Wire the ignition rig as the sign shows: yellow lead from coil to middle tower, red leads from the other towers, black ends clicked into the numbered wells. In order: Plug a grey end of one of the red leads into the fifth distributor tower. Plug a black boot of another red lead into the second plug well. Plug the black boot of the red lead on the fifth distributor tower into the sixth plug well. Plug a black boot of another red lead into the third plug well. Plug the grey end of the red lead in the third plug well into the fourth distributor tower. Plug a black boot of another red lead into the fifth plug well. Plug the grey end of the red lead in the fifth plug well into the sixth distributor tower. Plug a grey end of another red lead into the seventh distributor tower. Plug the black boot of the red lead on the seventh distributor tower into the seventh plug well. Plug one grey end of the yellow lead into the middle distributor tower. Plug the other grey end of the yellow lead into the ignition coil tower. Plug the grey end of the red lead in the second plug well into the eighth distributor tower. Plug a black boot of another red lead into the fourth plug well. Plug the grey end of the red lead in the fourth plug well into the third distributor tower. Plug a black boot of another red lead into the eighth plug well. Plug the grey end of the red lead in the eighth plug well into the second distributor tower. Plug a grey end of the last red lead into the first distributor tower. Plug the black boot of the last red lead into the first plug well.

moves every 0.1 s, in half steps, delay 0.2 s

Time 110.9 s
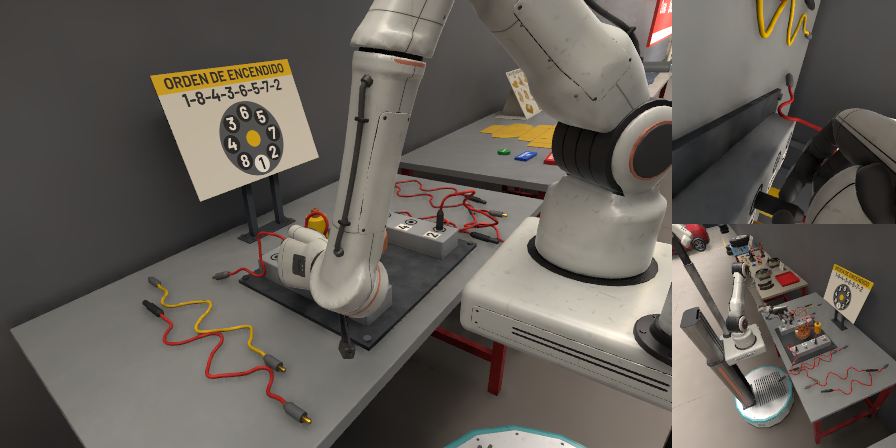C525 R488604424533541585406502535000t523551653i526580656m509564589r486561579l468560571e531474368

R508526512
R508528512
R503496503500500497500
hold
hold
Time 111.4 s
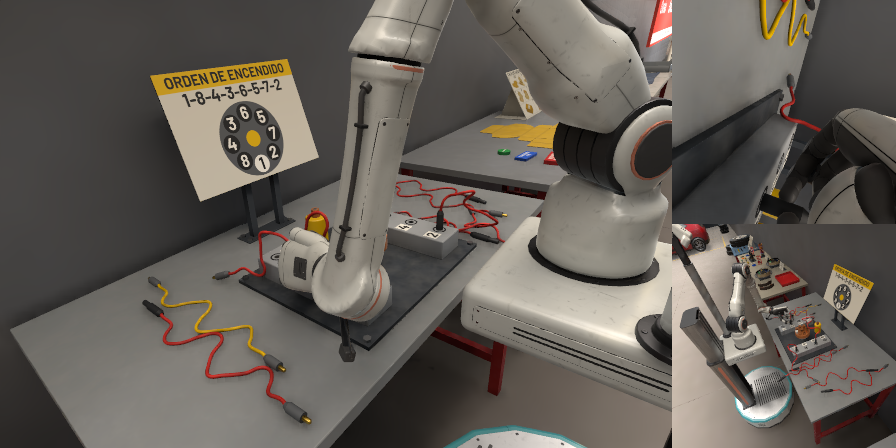C525 R488605424533541585406501535000t518551652i526580657m509564589r486561579l468560571e530475368

R504500505
hold
hold
Rt504514494i503486492
R504498502t499500500i500499500
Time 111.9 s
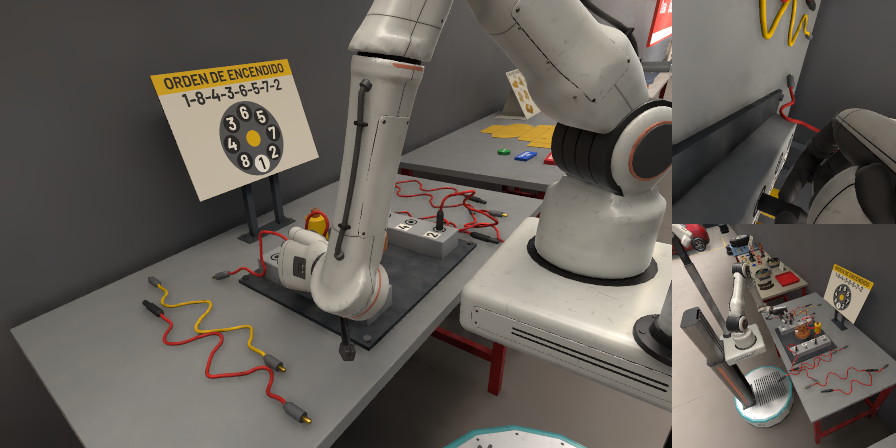C525 R488605424533540585406502535000t520550653i526580657m509564589r486561579l468560571e530475368

Rt500499500i500501500
Rt500498500i499501500
Rt500498500i499502500
Rt500497500i499502500
R503498500t501490502i498511499m500499506r500498505l501498505
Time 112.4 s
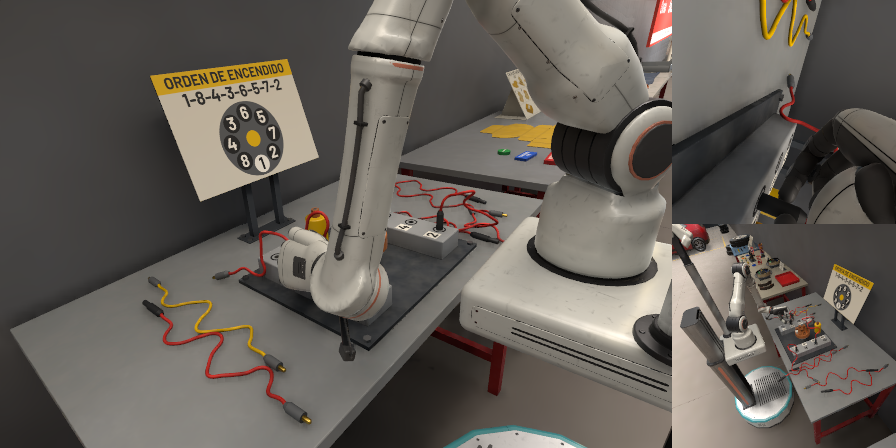C525 R488605424533540585406502535004t520548653i526582657m509564589r486561579l468560571e530475368

R500496494t503490501i499513499m500499508l500498504
R496494485t503495500i499509499m500499508r500497510l501497508
R492492478t503501500i500502500m500500509r500499506l501499503
R490490469i500498500m500499508r500500505l502497505
R488490468r500500503l501498504
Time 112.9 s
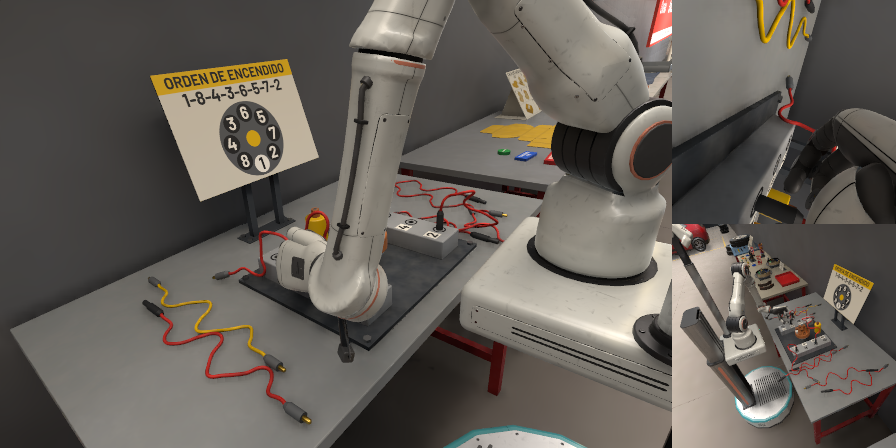C525 R487604421533540585406502535018t523539654i524594656m509562599r486558589l469556579e531475367

R494494481m500500503r500500503
R500498494r500500503l500500502
Rr500499502l500501502
R501498502
Rr500499501
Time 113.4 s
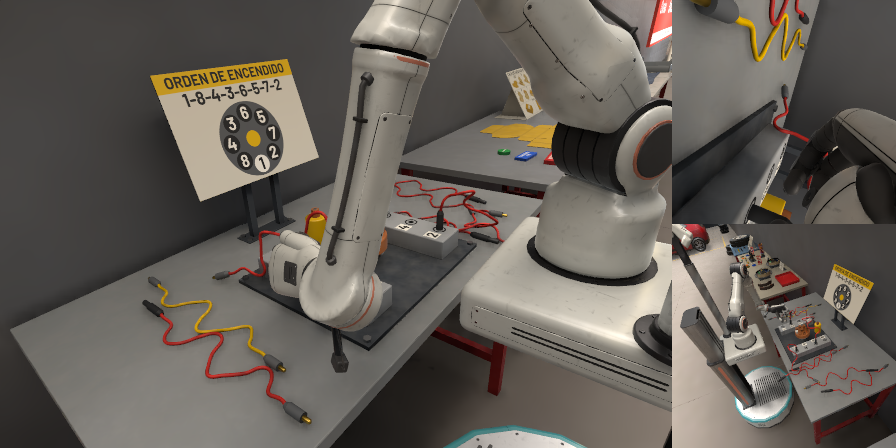C525 R485602417533540585406502535016t524541655i524593656m509562605r486558593l470555583e532474364

B498506500
B494516500
B490527500
B487537500
B484545500
